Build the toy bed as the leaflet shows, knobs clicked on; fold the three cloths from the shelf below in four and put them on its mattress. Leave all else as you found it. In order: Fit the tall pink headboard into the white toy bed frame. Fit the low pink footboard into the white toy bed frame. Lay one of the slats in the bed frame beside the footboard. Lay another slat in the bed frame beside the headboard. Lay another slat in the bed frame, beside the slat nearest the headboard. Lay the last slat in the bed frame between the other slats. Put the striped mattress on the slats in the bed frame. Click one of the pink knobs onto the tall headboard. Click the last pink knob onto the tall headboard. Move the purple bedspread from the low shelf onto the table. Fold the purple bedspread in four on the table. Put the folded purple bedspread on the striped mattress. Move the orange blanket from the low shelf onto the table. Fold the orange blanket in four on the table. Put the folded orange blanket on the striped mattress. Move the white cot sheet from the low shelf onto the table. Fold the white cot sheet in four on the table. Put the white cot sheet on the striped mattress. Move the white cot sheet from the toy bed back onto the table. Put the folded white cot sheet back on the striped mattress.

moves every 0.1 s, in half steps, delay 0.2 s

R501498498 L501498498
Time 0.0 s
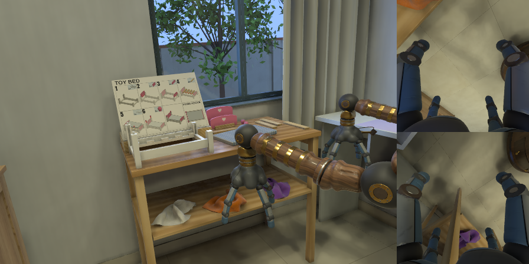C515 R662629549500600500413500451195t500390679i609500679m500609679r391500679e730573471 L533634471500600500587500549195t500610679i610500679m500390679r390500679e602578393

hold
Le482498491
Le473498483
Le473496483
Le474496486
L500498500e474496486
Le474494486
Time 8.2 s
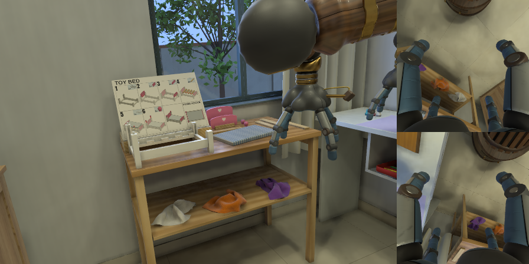C515 R690565510500600501400500501195t500390679i609500679m500609679r391500679e784534491 L572564445500600501528501404195t500610679i610500679m500390679r390500679e525490351

R501462498e499462502 L501460498e500464504
R501464498e500464500 L503464499e501466506
R501466498e499462497 L501466498e501466506
R501474498e500466496 L501474498e502470504
hold
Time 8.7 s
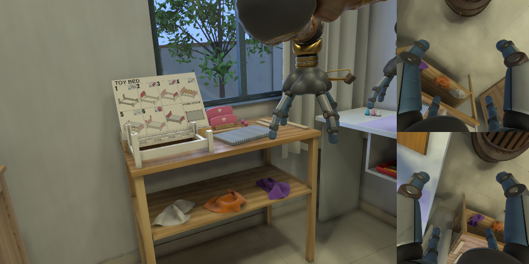C515 R690554510500600501400500501195t500390679i609500679m500609679r391500679e784523491 L572553445500600501528501404195t500610679i610500679m500390679r390500679e525479352

hold
hold
hold
hold
R502492497500502500500e503490507 L505492496500504500500
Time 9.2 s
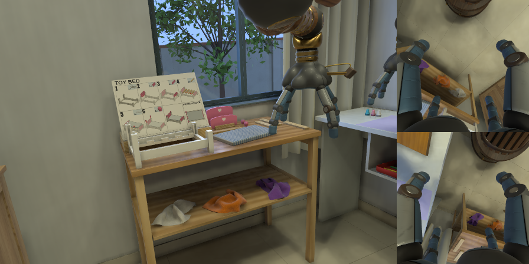C515 R689551510500600501400500501195t500390679i609500679m500609679r391500679e784519490 L572550445500600501529500404195t500610679i610500679m500390679r390500679e525475351

R502488494499504502500e506480513 L508488495500510500500
R504482493500508500500e506474516 L512482493500514500500
R508478491500510500500e505472518 L519474493500518500500
R509474487499510502500e506464520 L524468492499524502500
R507500500500500500500 L504500500500498500500 B500500500
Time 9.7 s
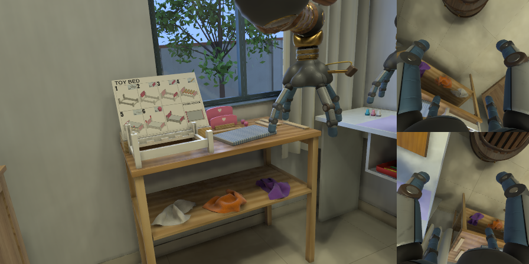C515 R688549509500600501400500504195t500390679i609500679m500609679r391500679e785516492 L572548443500600501522501403195t500610679i610500679m500390679r390500679e525474351

R506500499
hold
hold
hold
R503500499
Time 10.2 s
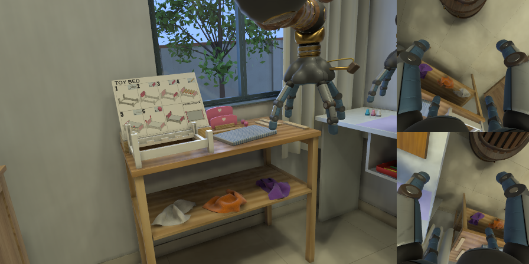C515 R688548508501600501400501505195t500390679i609500679m500609679r391500679e785515492 L573547443501600501519501402195t500610679i610500679m500390679r390500679e524473351

R496500500
R489500498
R483498496
hold
hold
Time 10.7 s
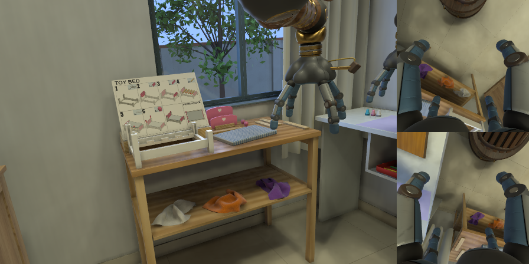C515 R687548508500600501400500505195t500390679i609500679m500609679r391500679e783515493 L574547444500600501519501402195t500610679i610500679m500390679r390500679e525473351

hold
hold
hold
B500506500
B500518500
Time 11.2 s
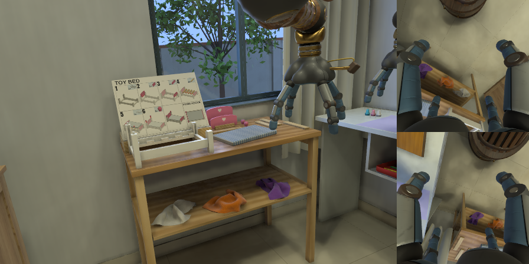C515 R685548507500600501400500505195t500390679i609500679m500609679r391500679e782515494 L573547443501600501520501402195t500610679i610500679m500390679r390500679e524473351

B500532500
B500544500
B500552500
B500557500
B500557500
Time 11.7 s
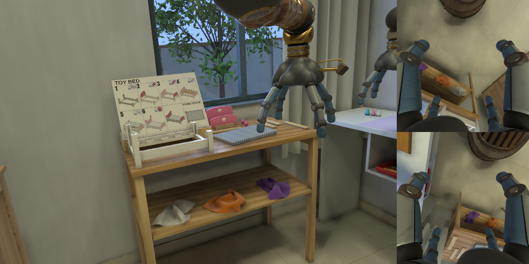C515 R675548502500600500400500505195t500390679i609500679m500609679r391500679e770515488 L563547437500600500519500402195t500610679i610500679m500390679r390500679e513473344

B500553499
B500545499
B500535500
B500523501
hold
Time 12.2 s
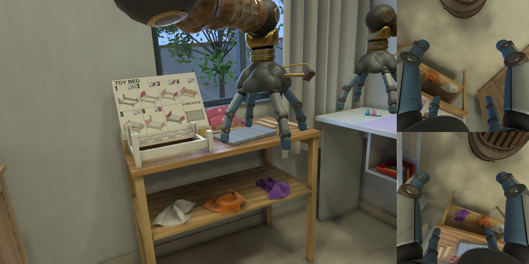C515 R647548486501600501400501505195t500390679i609500679m500609679r391500679e745515473 L535547422501600501519501402195t500610679i610500679m500390679r390500679e488473330

hold
hold
hold
hold
hold
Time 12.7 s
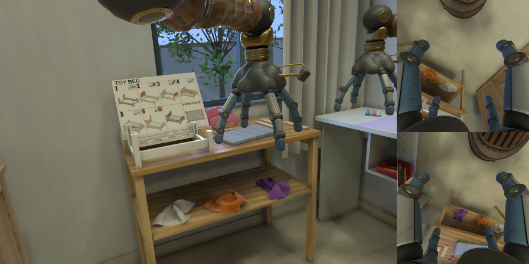C515 R645548485500600501400500505195t500390679i609500679m500609679r391500679e740515471 L533547420500600501519501402195t500610679i610500679m500390679r390500679e483473328

hold
hold
hold
hold
B502501500
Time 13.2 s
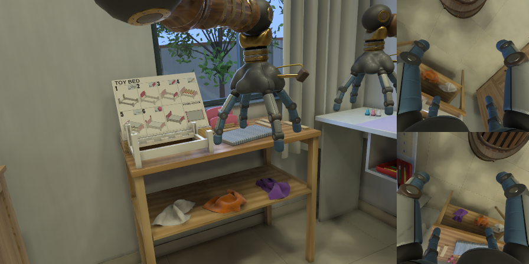C515 R644548484500600501400500505195t500390679i609500679m500609679r391500679e740515471 L532547420501600501520501402195t500610679i610500679m500390679r390500679e483473327

B507503499
B512505498
B517507497
B522509497
B526510496
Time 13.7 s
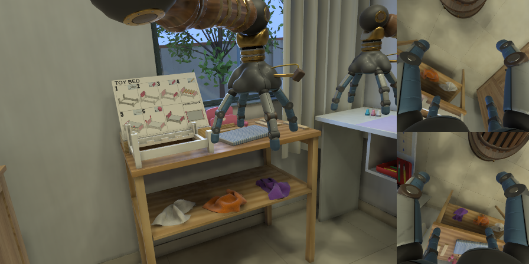C515 R641548487500600501400500506195t500390679i609500679m500609679r391500679e738515472 L529547423500600501519501402195t500610679i610500679m500390679r390500679e480473330

B530512495
B534514495
B537515494
B541516494
B544518493
